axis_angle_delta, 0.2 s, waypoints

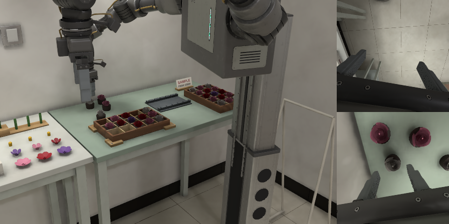R 437 -644 88, 0 0 -100, -41 91 0, 58. L 555 304 453, 0 0 -100, 0 100 0, 110. Base. Camera 627 1109 738, -30 -86 -40, -95 33 1

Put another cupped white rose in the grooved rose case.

right position: 0.1 0.0 -1.1; gripper: 5.5
left position: 0.0 0.0 0.0
base: 0.0 0.0 0.0
